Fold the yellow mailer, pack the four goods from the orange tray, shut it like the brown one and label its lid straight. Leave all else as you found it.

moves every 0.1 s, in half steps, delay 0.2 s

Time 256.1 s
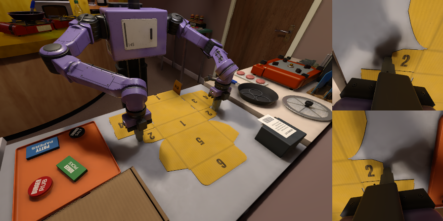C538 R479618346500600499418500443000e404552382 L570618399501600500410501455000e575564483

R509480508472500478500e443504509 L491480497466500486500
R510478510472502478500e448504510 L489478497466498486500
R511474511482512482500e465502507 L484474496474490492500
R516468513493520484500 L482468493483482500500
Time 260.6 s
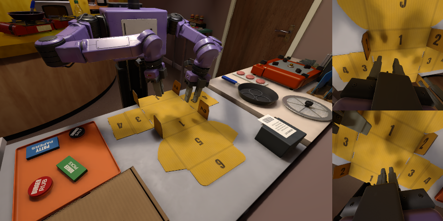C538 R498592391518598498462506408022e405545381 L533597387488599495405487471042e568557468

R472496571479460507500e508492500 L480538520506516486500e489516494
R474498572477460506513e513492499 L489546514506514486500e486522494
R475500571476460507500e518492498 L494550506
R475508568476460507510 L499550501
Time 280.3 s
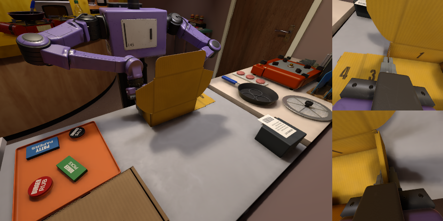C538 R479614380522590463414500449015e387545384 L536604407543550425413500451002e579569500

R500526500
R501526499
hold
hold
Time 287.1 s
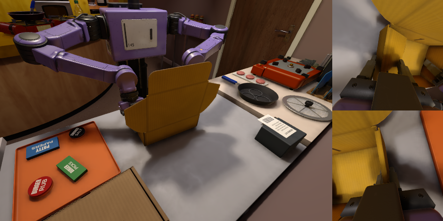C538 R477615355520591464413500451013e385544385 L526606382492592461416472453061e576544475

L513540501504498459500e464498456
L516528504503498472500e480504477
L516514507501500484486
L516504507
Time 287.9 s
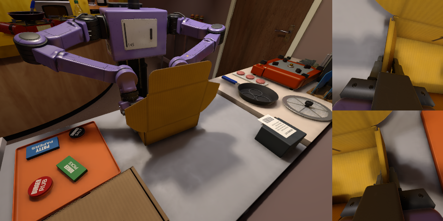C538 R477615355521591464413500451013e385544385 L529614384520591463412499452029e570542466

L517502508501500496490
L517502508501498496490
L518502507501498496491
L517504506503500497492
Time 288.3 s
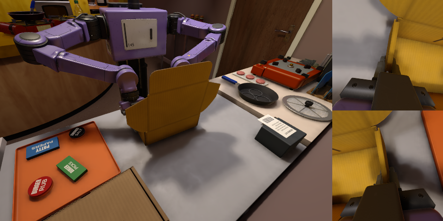C538 R477615355520591464413500451013e385544385 L531614385519591463412499452017e571541468

L516504504501500499493
L514504503501500499493
L511502503500500500493
hold
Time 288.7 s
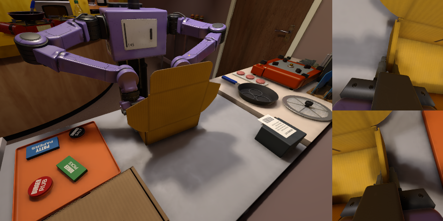C538 R478615355520591464413500451013e386544384 L532614385520591463413500451013e571541468

hold
L509504503500500500509
L504504501
L501510501500500500509
L500514500
L500522500
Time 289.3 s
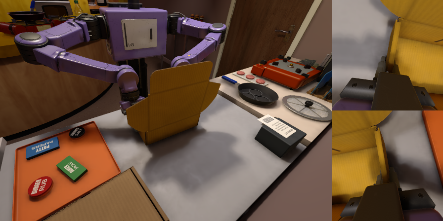C538 R478615355520591464413500451013e386544384 L532614385521591463413500451015e571541468

L500526500
L501528501
L501528501499500499530
L503528500e501522504
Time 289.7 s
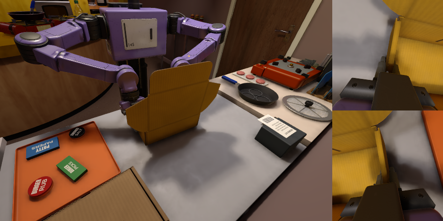C538 R477615355520591464413500451013e386544384 L531615385520591464412500452015e571541467

L503528500e501522504
Le501520504
hold
L507526501499500490500
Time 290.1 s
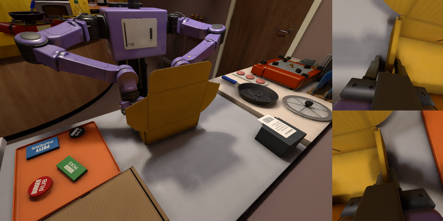C538 R477615356520591464413500451013e386544384 L531615385519592465412500452045e571542467

L511526503503500483500
L513526504504500479500
L513526504504500479500
L511526503503500483500
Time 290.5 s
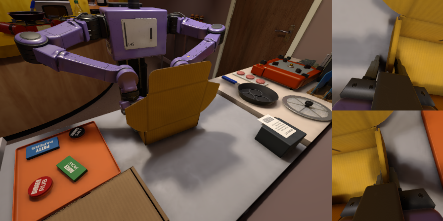C538 R477615356520591463413500451013e385544384 L532616386523592467413505452045e570542466

hold
hold
hold
R499498496499500499532 L503512500
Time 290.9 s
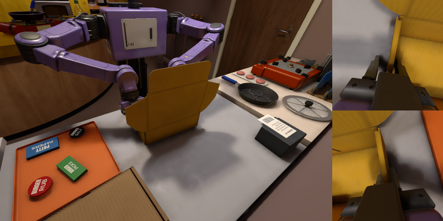C538 R477615356520591463413500451013e386544384 L533615386528591470413511452046e568541464

R500496500 L501498499
R500500500496500501500 L500480500
R500506500494498506500 L499462501e506480503
R496514499493498510500 L496436501497504497500e507474507
R491520497492500514500 L496420501497512500500
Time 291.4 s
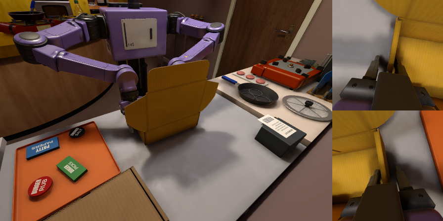C538 R477615355520591463412499452045e385544385 L533615386529591470413513452045e568540464

R491524497492500514500 L496420499497524503500
R491526497493500513500e518514496 L496430499499536504500
R494526497494500509500 L497440497499544504500
R497522497 L497442497499546507500
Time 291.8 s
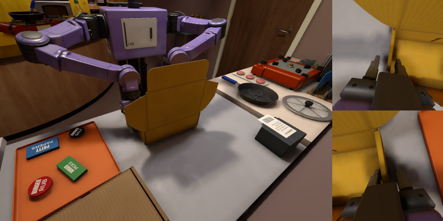C538 R476615355514590460413492451045e388543384 L532603387528590467411512457045e570534466

R499508499 L503442497499546507500
R499488499 L508446497499546507500
R499454499 L518450498497546506500e529506545
R499416499e490468501 L523452503497546506500
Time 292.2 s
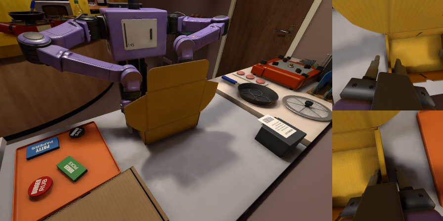C538 R475615355511591459414488451045e389544383 L531592387515590460402509481045e575532473

R497384500500500500500e484458502 L530454507497546506500
R489378506507500501536 L535458510499546507500
R460398514514500503500 L538460507499546507500
R427428526520502503500 L540466505499548507500
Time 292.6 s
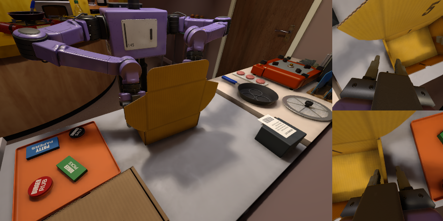C538 R475604355511590458413488451045e387540384 L535584387501590457400505508045e580534481

R396460535524502501500 L538464507497548506500
R379482538525502503500 L538462507497548506500
R371498531525502503500 L540462505499546504500
R369508519527502504500 L540466500500546506500e501510504
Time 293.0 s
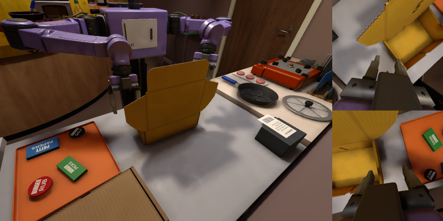C538 R465590358509594467413491451081e377534388 L542578388485589458406501535045e583534488

R371514499527502504500 L541468493500546506500
R373518481525502503500 L540472486499546507500
R377522463513500499500 L539472477497546506500
R382528451497500494500 L537476471497546506500
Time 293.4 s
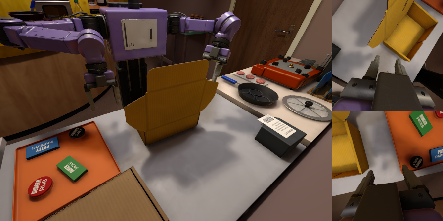C538 R444590362508598480413497451081e360535398 L548571389472589463419499559045e583535490

R394542448486500492500 L532480464497548506500
R409552452483500492500 L529484462497544506500
R438556466487500493500 L525488457499534504500
R466550480 L524492459499520501500
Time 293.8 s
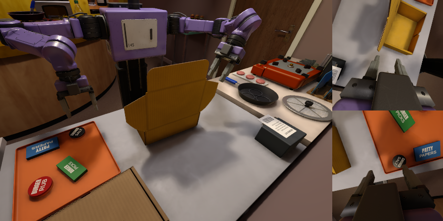C538 R424595354510598483413501451081e349538410 L555567384459587472438497579045e580535482

R487534493 L517494472
R496518499
L503500497
hold
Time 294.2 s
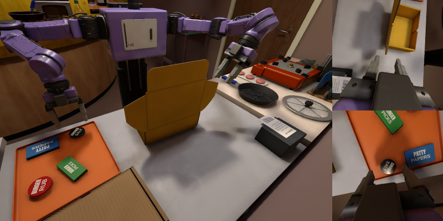C538 R416603350514597478413501451081e345540416 L559565378453586478452496588045e574534472

hold
hold
hold
R501510501500502500500
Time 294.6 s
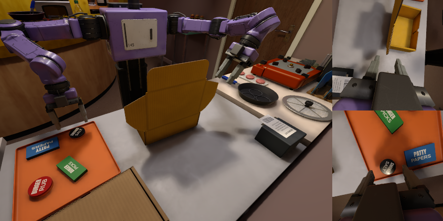C538 R416604350513596477413501451081e345540416 L559565377454586478452497587045e574534471

R503524500
R503544500
R503554497500502500500
R501552499
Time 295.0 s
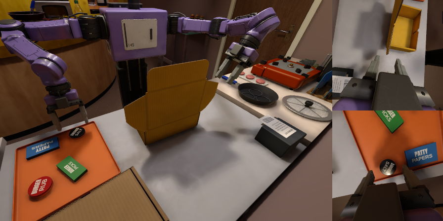C538 R416606350513596477413501452081e345540416 L559565377454586478451497587045e574534471

R501538499
R501524501
R501514501
hold
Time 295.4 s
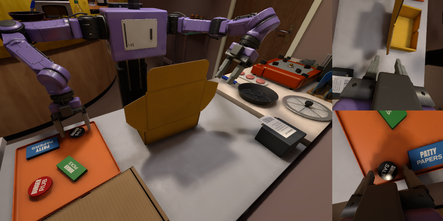C538 R416614349513597477412501452081e347540414 L559565377454586478451497587045e574534471

hold
hold
R500500500500500500472
hold
hold
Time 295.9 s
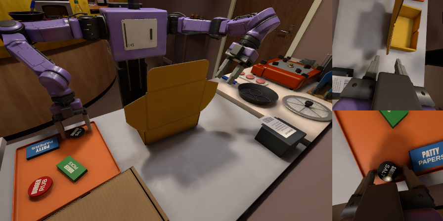C538 R416616349513597477412501452081e347540413 L559565377454586478451497587045e574534471

hold
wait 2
R500482500499500501496
R501460501
R507428504
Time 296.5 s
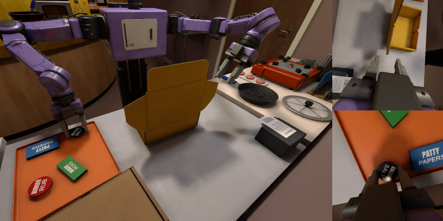C538 R416616349513597477412501452056e347540413 L559565377454586478451497587045e574534471

R520406511
R545402525
R572412538
R595432549
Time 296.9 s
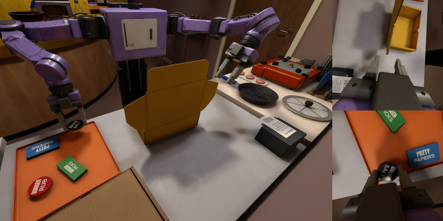C538 R418604350513596476412500452056e346540415 L559565377454586478451497587045e574534471

R608448553
R616462550e556486429
R622470544501500499500e570486423
R628480536e586486419
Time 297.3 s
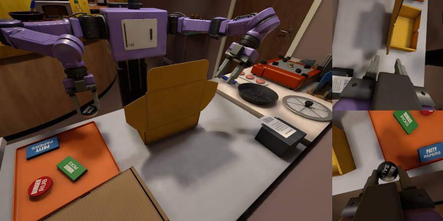C538 R434592358512596476412499452056e350537409 L559565377454586478451497587045e574534471

R630484527e600486419
R633490519e610482423 Le499508499
R634494515e618482431
R636496510e627484440
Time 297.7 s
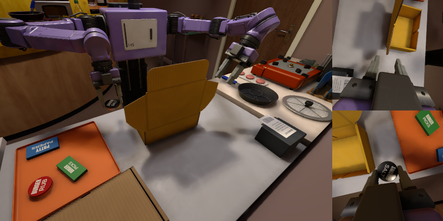C538 R455589364512597477412500453056e364535395 L559565377454586478451497587045e574534471

R636498508e627486451
R634498506e630488462
R634500506e631494472
R633498505e630498482
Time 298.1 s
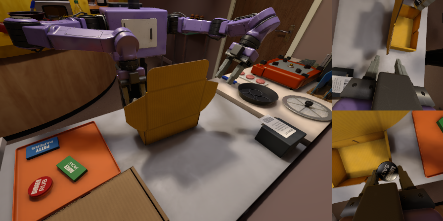C538 R478588366512597477412500453056e385532385 L559565377454586478451497587045e574535471

R634500503e631500492
R632508503e630506502
R624522502
R599556499
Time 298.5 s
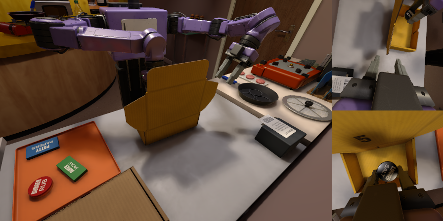C538 R500588368512597477412500453056e407531381 L559565377454586478451497587045e574535471

R566590495e568548511
R535614490e540562508 Le500498500
R514618489e521562507
R503602489e511554506
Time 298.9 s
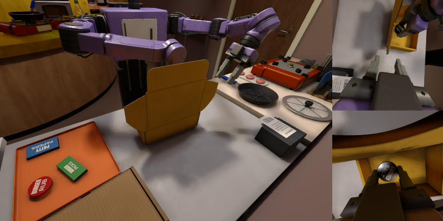C538 R517598368512597477412500453056e426534383 L559565377454586478451497587045e574535471

R500576492
R499546496
hold
R497506497
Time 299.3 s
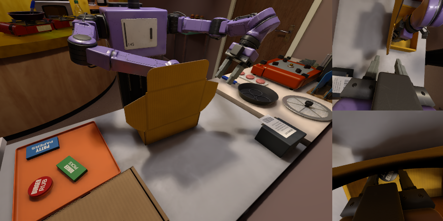C538 R518614367513597477412500452056e429544384 L559565377454586478451497587045e574534471

hold
hold
hold
R500500500500500500510
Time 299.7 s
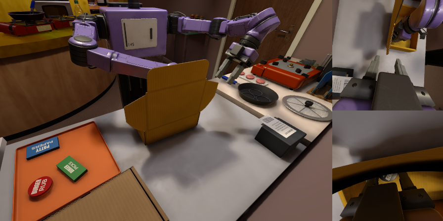C538 R518616367513596477412500452056e429545385 L559565377454586478451497587045e574534471

R500500500500500500509
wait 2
R499490501
R497470503
R497438506
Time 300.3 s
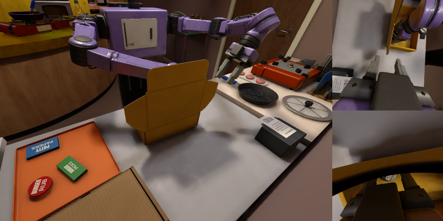C538 R518616367513596477412500452066e429545385 L559565377454586478451497587045e574534471

R494406509e487454493
R484386507e476446493 Le500500500
R465380502e459444490
R436400488501504501500e435448489
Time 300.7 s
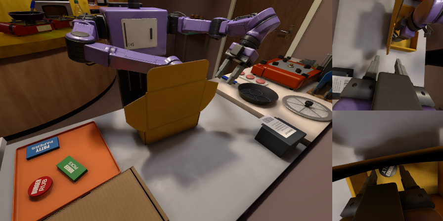C538 R518608367513596477412500452065e428540384 L559565377454586478451497587045e574534471

R402436471504512501500e411466488
R378472458509518503500e394482491
R365492451509524503500e390494495
R362500449510526504500e387496504
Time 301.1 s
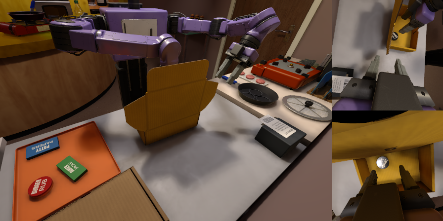C538 R509590366512596477411500454065e418532382 L559565377454586478451497587045e574534471

R362500449510528504500e393500509
R361500447510528504516e394502516
R362502446510530504500e401504520
R364504441510530504500e408504525
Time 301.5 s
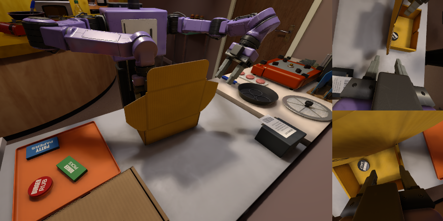C538 R487589358508598480406501467065e399531382 L559565377454586478451497587045e574534471

R369506436510528504500e422508525
R375506427506528503500e434508524
R381508419500528503500e444510523
R386510410494528503500e455510520
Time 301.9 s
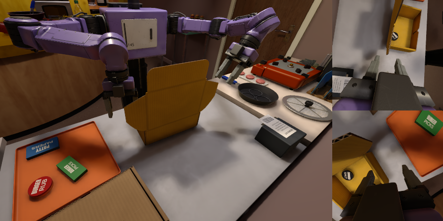C538 R464590348504599485401501483081e383532385 L559565377454586478451497587045e574534471

R390512403492528503500e468508516
R396514397490528501500e479508510
R400514393490530501500e489510506
R403514393490530501500e501508499
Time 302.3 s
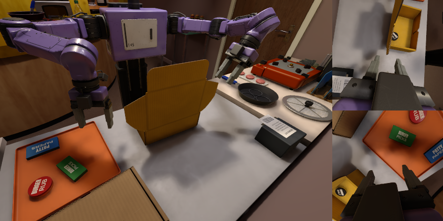C538 R445591333500599484400500500081e375534389 L559565377454586478451497587045e574534471

R403516393490528501500e508510494
R407520395490526501500e517512491
R413532400490524501500e525518486
R429546418490518501500
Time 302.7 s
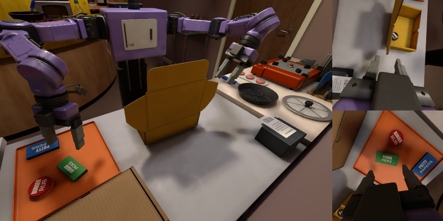C538 R428594315496598479401500517081e374535389 L559565377454586478451497587045e574534471

R454554447
R477546472496504501500
R493528490
hold
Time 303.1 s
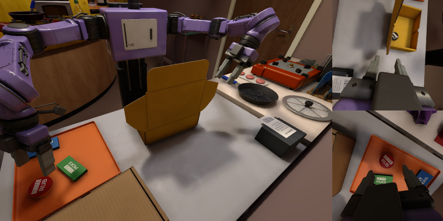C538 R415600300493597476404500528081e378538387 L559565377454586478451497587045e574534471

hold
hold
hold
R504510496
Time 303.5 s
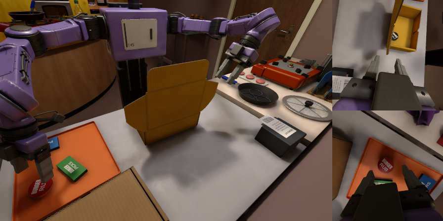C538 R414604299493597475404500528081e379539386 L559565377454586478451497587045e574534471

R508522491
R511542489
R508554489
R504554493
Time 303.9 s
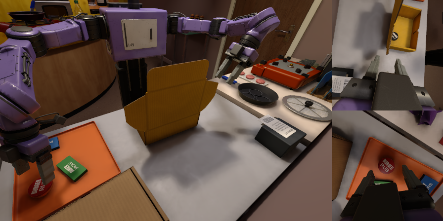C538 R415606298493596475404500528081e380540386 L559565377454586478451497587045e574534471

R501540496
R500526500
R501514501
hold
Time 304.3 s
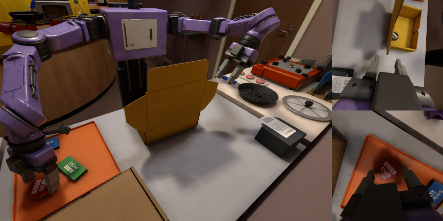C538 R416614297493597475404500528081e384543385 L559565377454586478451497587045e574534471

hold
hold
R500500500500500500473
hold
hold
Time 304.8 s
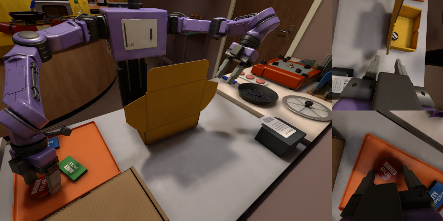C538 R416616297493596475404500528081e385543385 L559565377454586478451497587045e574534471

hold
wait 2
R499482501500500500496
R500460503
R506428508e482476504
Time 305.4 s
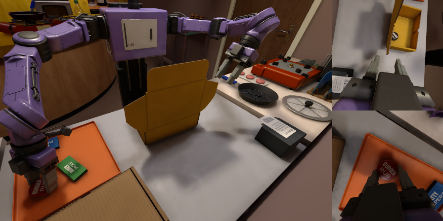C538 R416616297493596475404500528056e385543385 L559565377454586478451497587045e574534471

R517408520500498500500e472474511
R536406544500490500500e460472514
R554422568500480500500
R571444587500472500500
